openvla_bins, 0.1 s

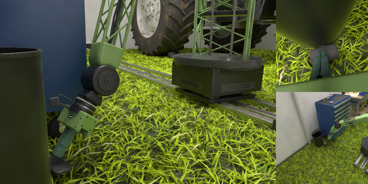R -219 174 648, -46 86 -23, -68 -17 72, 0. Base. Camera 381, 1 -97 -23

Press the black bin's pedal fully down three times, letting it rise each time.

128 129 128 128 128 128 3 128 128 128
